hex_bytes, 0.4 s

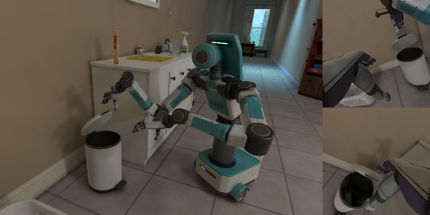R -298 447 1193, -12 99 0, -79 -9 60, 93, tips 15 -10 122, 22 104 119, 4 105 123, -12 105 119, -29 101 99. L -54 484 921, -36 90 25, 91 39 -10, 93, tips 15 10 122, 21 -103 119, 4 -105 123, -13 -106 119, -28 -102 98. Camera 1080, 2 35 94, 100 -5 0

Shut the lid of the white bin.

7F47B278E80E80D803000800800800800800800800800800800800800800800800800800800800800800000800800800800800800800800800800800800800800800
